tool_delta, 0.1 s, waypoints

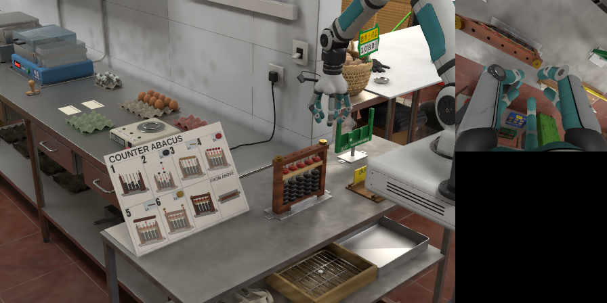R 315 698 1799, -1 100 0, 97 1 22, 49, tips 0 -33 147, 31 -11 146, 20 26 146, -18 27 146, -31 -9 147. Base. Camera 987, 0 41 91, 100 0 0

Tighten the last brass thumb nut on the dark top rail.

R478504482500499500501t500500500i501500500m500500500r500500500l500500500 B500500500
